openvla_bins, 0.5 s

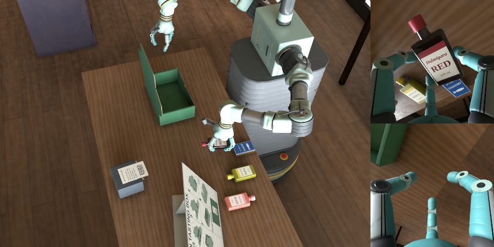R -118 -408 2117, -14 70 70, -33 -70 63, 61, tips 0 -38 147, 33 19 147, -33 19 147. L 151 95 1838, -11 61 78, -9 -79 61, 63, tips 0 48 147, 28 -22 145, -28 -21 145. Base. Camera 1586, 1 -61 -80

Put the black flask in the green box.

128 128 128 128 128 128 110 128 128 128 128 128 128 128 128 128 93 71 126 128 121 120 83 128 127 127 127 129 128 129 128 128 128 128 128
